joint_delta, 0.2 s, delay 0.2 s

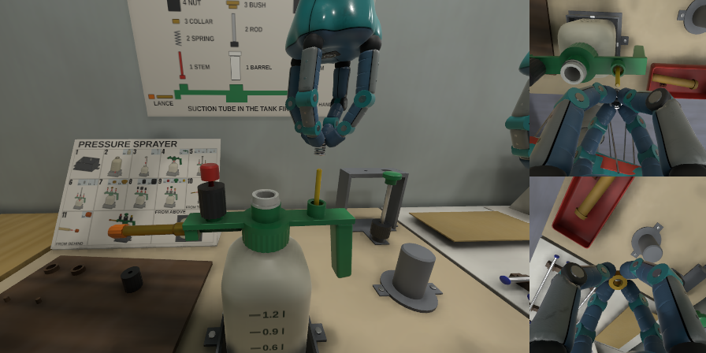R joints 97 55 -77 107 -75 88 -122, 425 -159 286, -1 0 -100, 97 24 -1, 12, tips 0 -12 123, 12 0 123, 0 13 123, -13 0 123. L joints 111 40 -84 105 -67 81 66, 378 51 305, -1 0 -100, 94 -33 -1, 8, tips 0 9 123, 11 0 123, 0 -12 123, -10 0 123. Torso joints 433. Base. Head 22 17. Camera 164 34 321, 89 35 -30, 37 -93 0

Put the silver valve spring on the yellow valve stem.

R500500500500500500500488t500507497i490498495m501491495r510498495 L489496492505486489504492t500494497i490500495m500509495r510500495 B500500500
